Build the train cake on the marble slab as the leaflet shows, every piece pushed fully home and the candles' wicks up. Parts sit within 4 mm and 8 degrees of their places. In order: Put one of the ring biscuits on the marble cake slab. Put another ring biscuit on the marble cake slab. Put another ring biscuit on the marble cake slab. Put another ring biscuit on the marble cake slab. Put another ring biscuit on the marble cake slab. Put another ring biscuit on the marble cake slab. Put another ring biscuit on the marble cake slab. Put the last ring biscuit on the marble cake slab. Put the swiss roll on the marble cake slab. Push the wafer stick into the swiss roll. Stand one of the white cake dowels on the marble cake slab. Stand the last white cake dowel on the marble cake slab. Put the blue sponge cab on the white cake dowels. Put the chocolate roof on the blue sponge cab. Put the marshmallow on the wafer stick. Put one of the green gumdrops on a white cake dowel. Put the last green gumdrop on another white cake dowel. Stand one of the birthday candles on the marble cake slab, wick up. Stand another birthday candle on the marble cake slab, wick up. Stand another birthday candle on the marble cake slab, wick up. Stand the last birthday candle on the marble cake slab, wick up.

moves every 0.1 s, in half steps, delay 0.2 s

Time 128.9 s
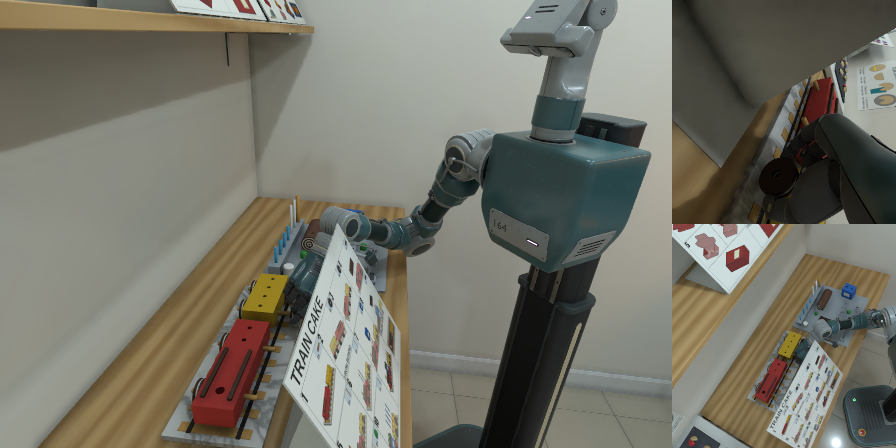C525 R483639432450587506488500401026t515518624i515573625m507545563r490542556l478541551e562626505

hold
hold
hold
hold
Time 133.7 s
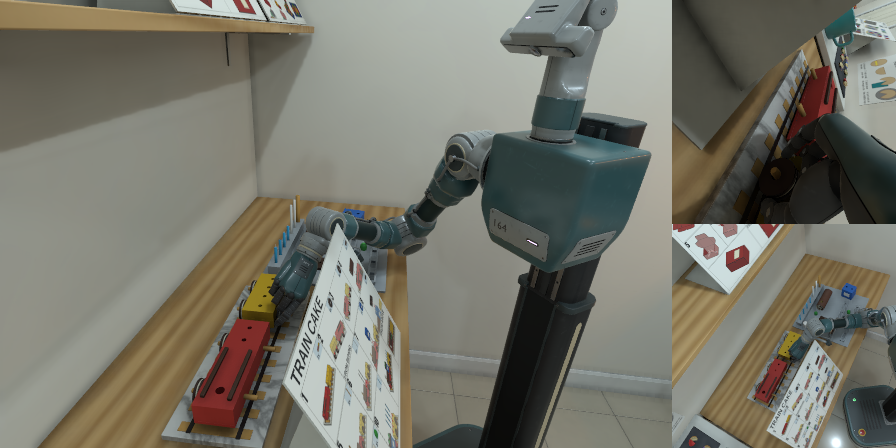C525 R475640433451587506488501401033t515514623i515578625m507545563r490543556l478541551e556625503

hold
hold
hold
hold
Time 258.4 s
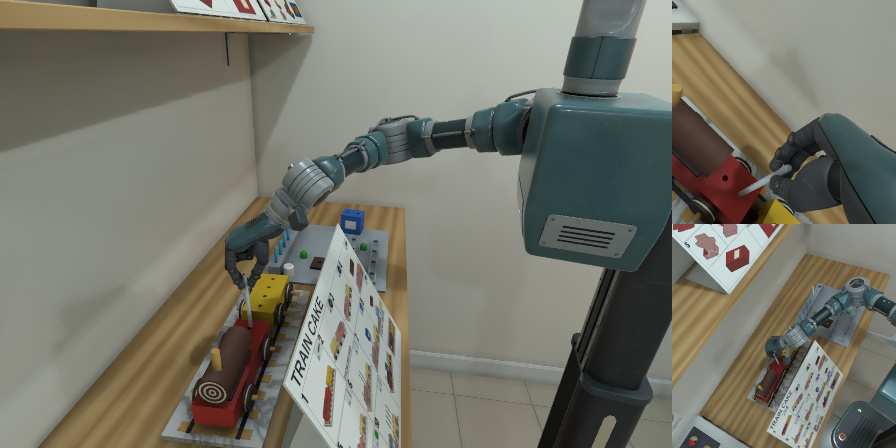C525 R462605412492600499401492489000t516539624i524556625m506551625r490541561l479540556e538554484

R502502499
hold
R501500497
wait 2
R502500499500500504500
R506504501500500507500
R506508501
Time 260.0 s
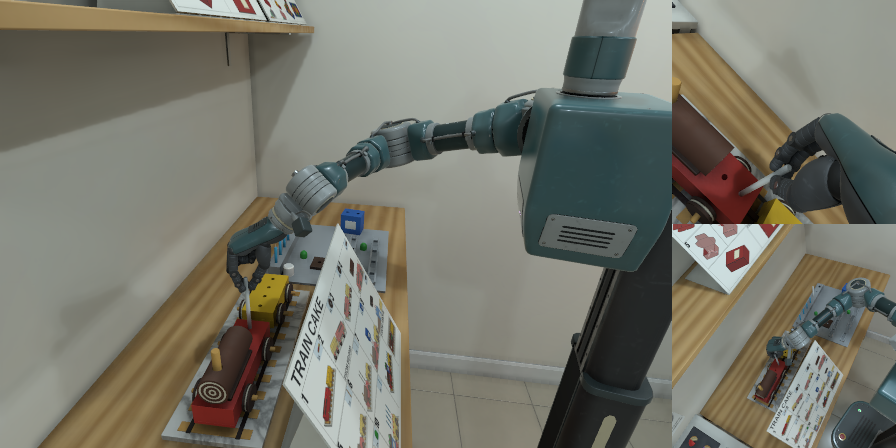C525 R462607413489599499401489488000t516539624i524556625m506551625r490541561l479540556e539556485

R501520497
R501522497
R501526497
R501524497
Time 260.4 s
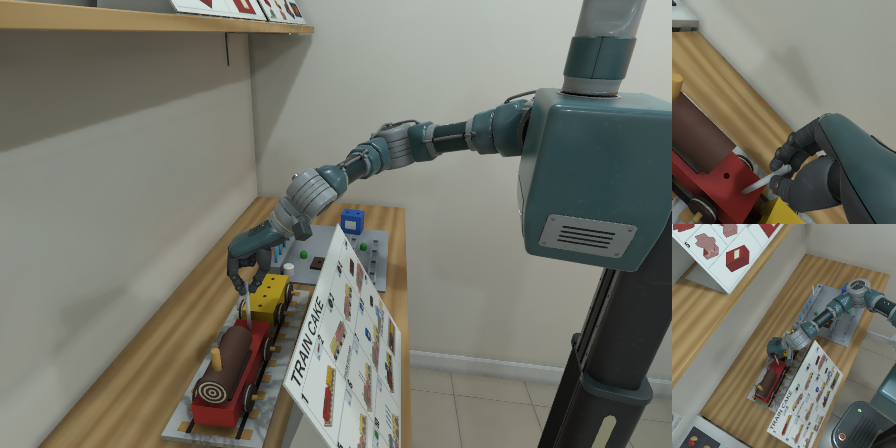C525 R462610413489599499401489488000t516539624i524556625m506551625r490541561l479540556e539558484

R502522499
R503516498
hold
hold
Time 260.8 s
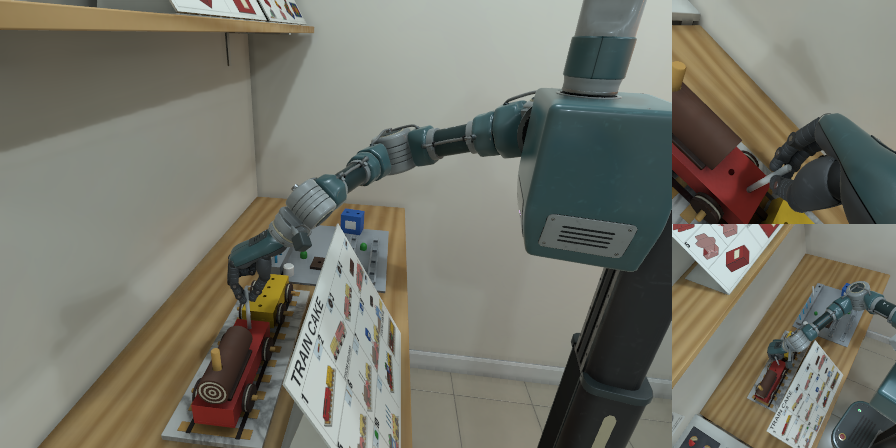C525 R462615413489599499401489488000t516539624i524556625m506551625r490541561l479540556e540561484

hold
Rt500502500i500498500
Rt500501500i500499500
Rt500499500i500501500m500501500
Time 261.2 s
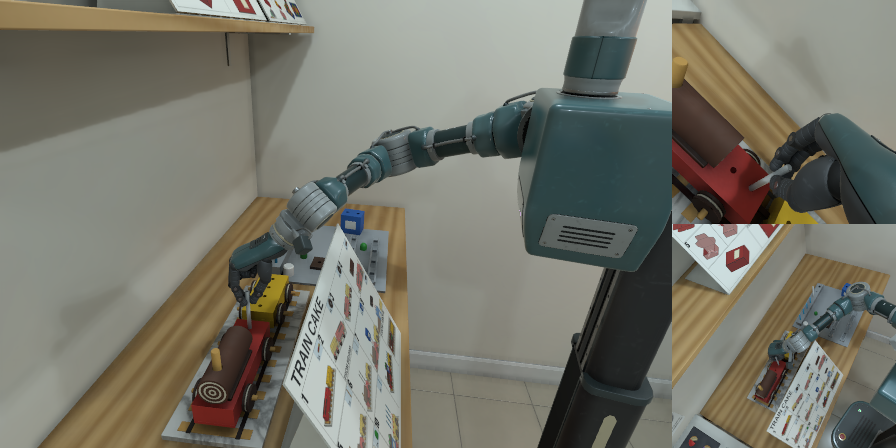C525 R462615413489599499401489488000t516540624i524556625m506551625r490541561l479540556e540561484

Rt500498500i500502500m500502500
Rt500498500i500502500m500503500
R501500497t500497500i500503500m500503500
Rt500496500i500504500m500507500r500500501l500500501
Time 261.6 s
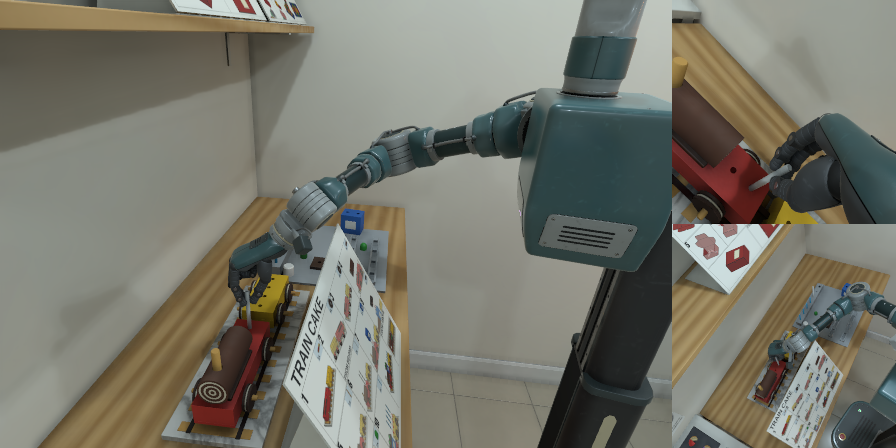C525 R462616413489599499401489488002t515538624i524558626m506552625r490541561l479540556e540561484

Ri500502500m500507500r500500502l500500502
Rm500506500r500499503
Rt500499500r500500502l500500502
Rt500499500r500500502
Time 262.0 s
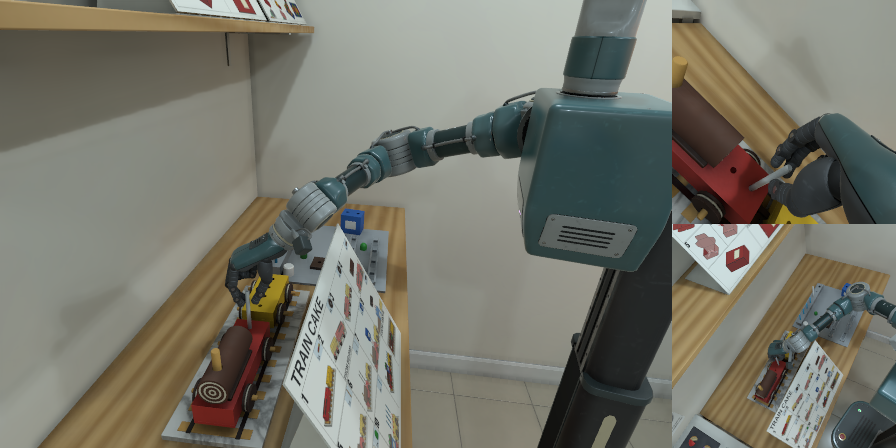C525 R462616413489599499401489488011t515534624i524561626m506559625r490541563l478540557e540561484

Rr500500502
Rl501500501
hold
hold
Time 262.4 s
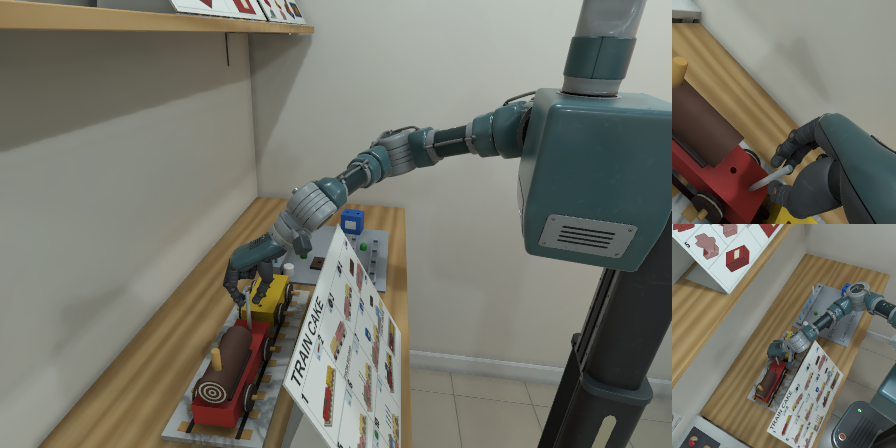C525 R462616413489599499401489488013t515533624i524561626m506561625r490540566l478539559e540561484

hold
R502476499
R502456499i500499500e496474509
R501446509m500499500e498466515
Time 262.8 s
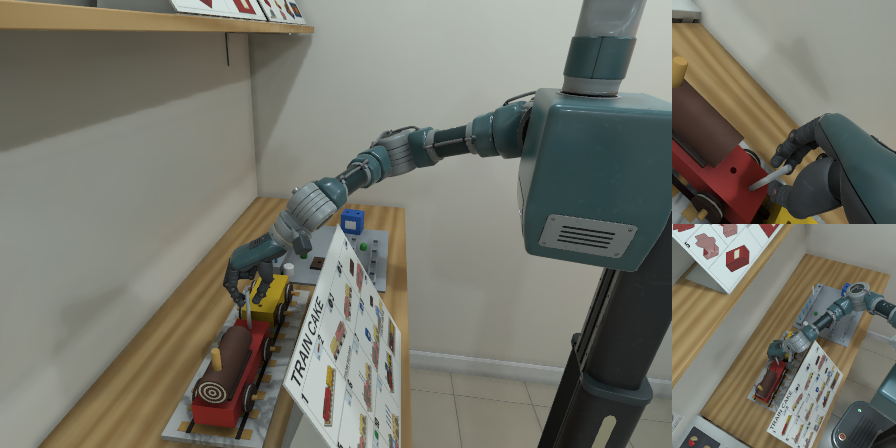C525 R462615413489599499401489488013t515533624i524561626m506561625r490540566l479539559e540560484

R504458521
R505472549
R507486571
R508496594
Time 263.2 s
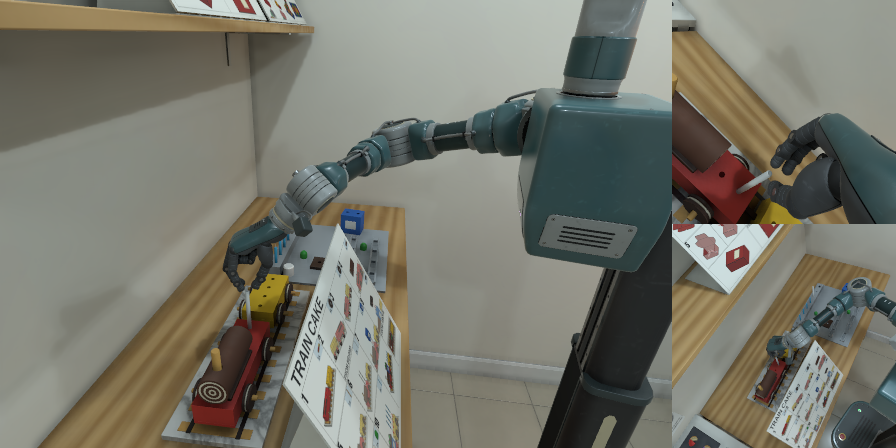C525 R462606416489599499401489488012t515533624i524560626m506560625r490540566l479539559e542555488

R510502605e555482557
R509506611e560478557
R509506611499500498500
R510508612501500497500
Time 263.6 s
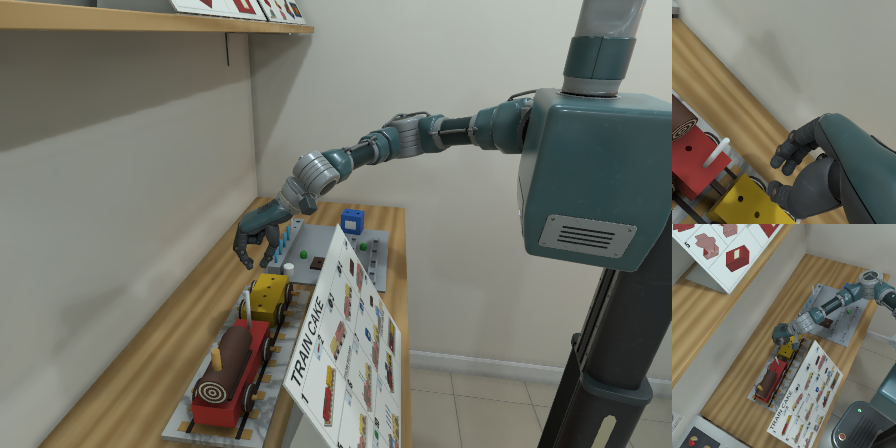C525 R464606436489599499401489488012t515533624i524560626m506560625r490540566l479539559e553551500

R510506612
R510506610
R510506610e550482530
R510506612e545480526
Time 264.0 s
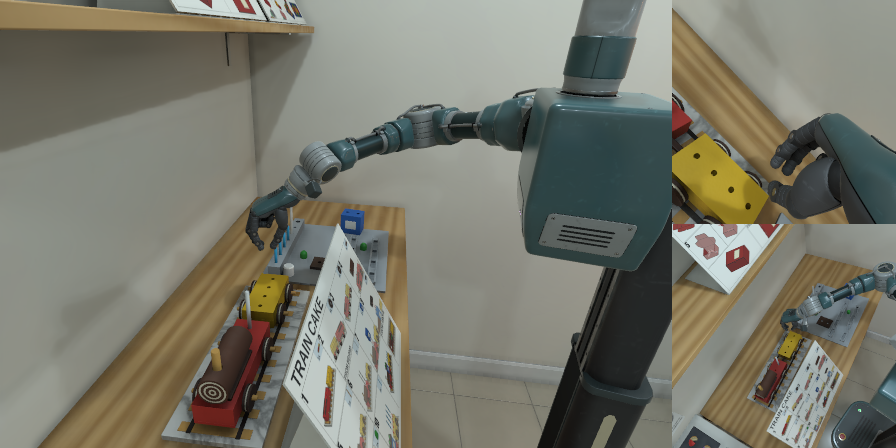C525 R466607459490600500401490488012t515533624i524560626m506560625r490540566l479539559e565549508

R510506612
R510506610
R510506610
R509506611501500497500
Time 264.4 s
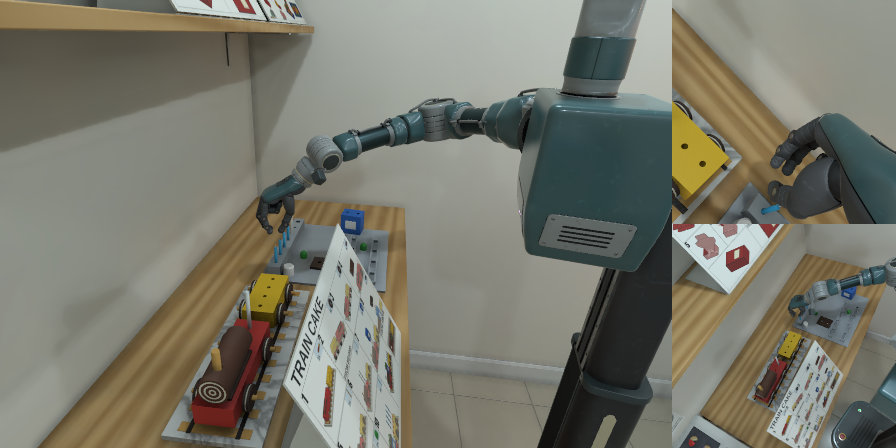C525 R468609482490600500401490488012t515533624i524560626m506560625r490540566l479539559e574546513

R510506612
R509504611
R510506610e504506500
R510504610
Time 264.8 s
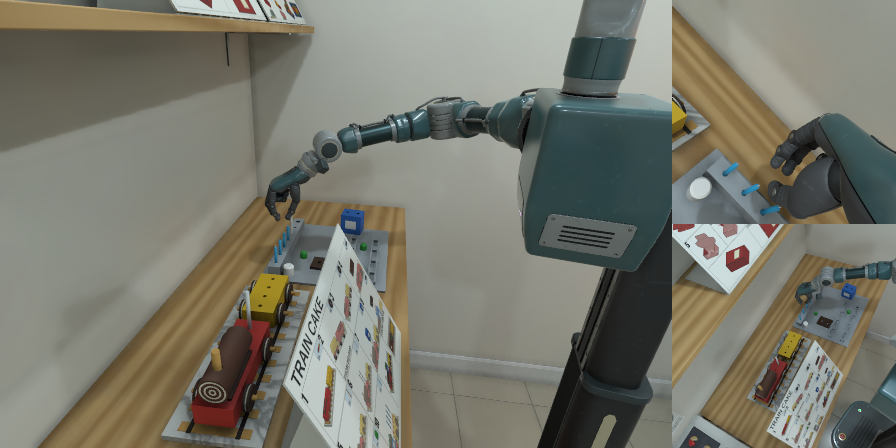C525 R469610506492600499401492488012t515533624i524560626m506560625r490540566l479539559e578546514

R510504605
R508504587
R506502565
R504500533
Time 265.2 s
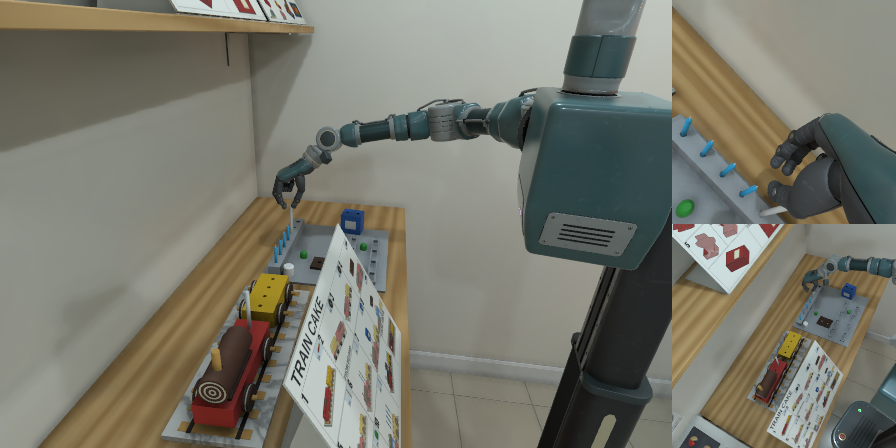C525 R471612528492600499401492488012t515533624i524560626m506560625r490540566l479539559e576549513

hold
R502498496
hold
hold
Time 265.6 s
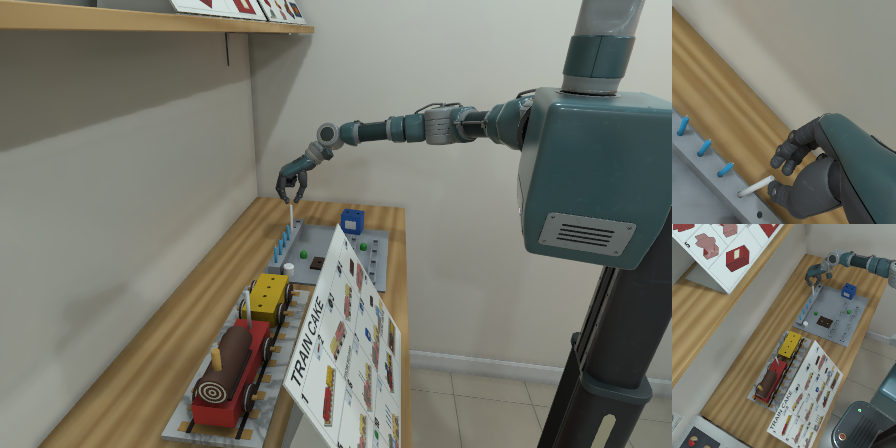C525 R472612535492600499401492488012t515533624i524560626m506560625r490540566l479539559e575549513

R501516497
R502532496
R501544494
R502536496
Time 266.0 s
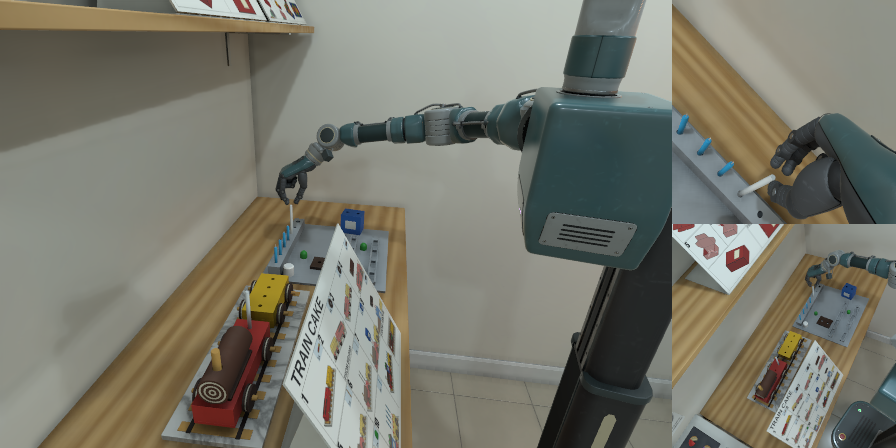C525 R472616535492600499401492488012t515533624i524560626m506560625r490540566l479539559e574551512

R502524496
R502508496
hold
hold
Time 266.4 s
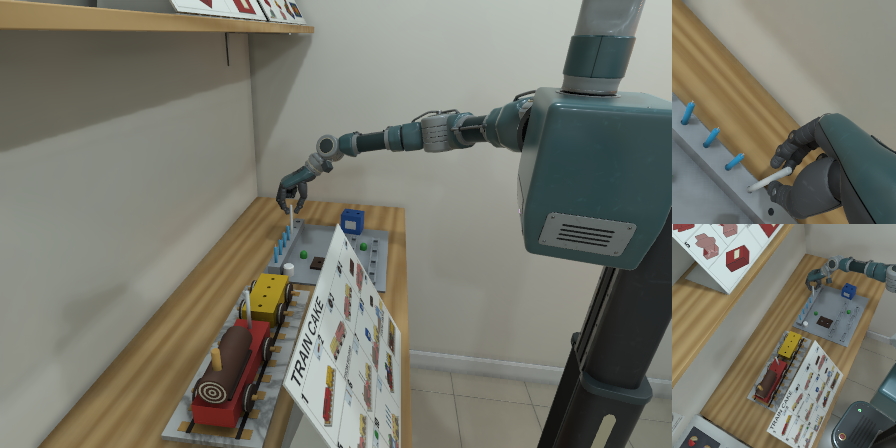C525 R472621535492600500401492488012t515533624i524560626m506560625r490540566l479539559e573554511

Rt500504500i500494500m500496500
hold
Rt500504500i500494499m500495500
Rt500504500i500495499m500495500
Rt500504500i500496500m500495500
